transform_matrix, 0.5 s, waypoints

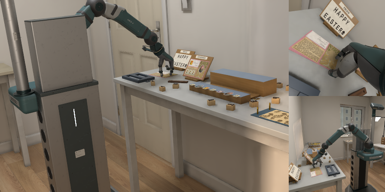R 35 -653 819, 0 9 -100, -6 -99 -9, 29, tips 15 16 124, 15 76 125, 7 44 74. Base. Camera -1586 524 1283, 81 -51 -28, -55 -83 -8
matrix: 0.998 -0.056 0.001 0.035 -0.056 -0.995 0.086 -0.653 -0.004 -0.086 -0.996 0.819; gripper: 0.029; thumb: 0.015 0.016 0.124; index: 0.015 0.076 0.125; middle: 0.007 0.044 0.074
base: 0.000 0.000 0.000

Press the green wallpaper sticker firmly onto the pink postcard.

matrix: 0.998 -0.065 0.009 0.033 -0.065 -0.993 0.098 -0.636 0.003 -0.099 -0.995 0.826; gripper: 0.030; index: 0.015 0.078 0.126
